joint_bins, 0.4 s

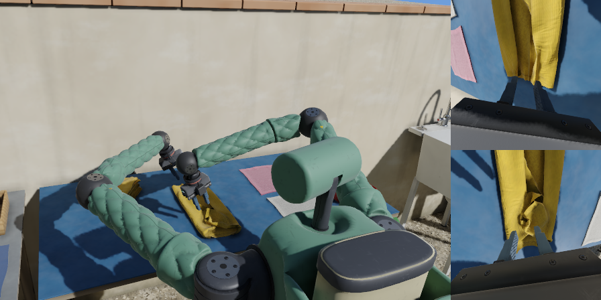R joints 111 13 -109 104 102 -90 70, 677 75 902, 5 -32 -94, 25 -91 33, 34. L joints 94 30 -96 72 117 -70 22, 960 75 886, -3 -48 -88, 25 85 -47, 34. Torso joints 521. Base. Camera -539 533 1736, 83 -37 -41, -39 -92 5

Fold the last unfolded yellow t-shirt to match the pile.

122 156 141 135 125 144 77 80 136 128 123 130 113 114 98 79 129 128 128 128
